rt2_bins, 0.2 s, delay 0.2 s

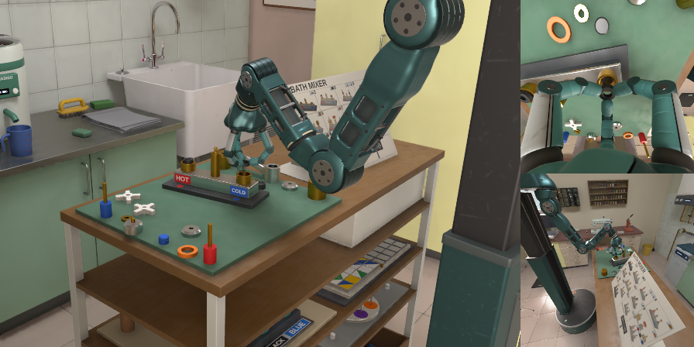R 507 -10 100, 0 0 -100, -93 37 0, 20, tips 0 -18 136, 16 9 136, -15 9 136. Base. Camera -417 900 568, 65 -68 -35, -71 -70 4

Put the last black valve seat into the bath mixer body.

0 128 128 123 128 128 128 247 128 128 128 128 128 128 128 128 128 128 128 128
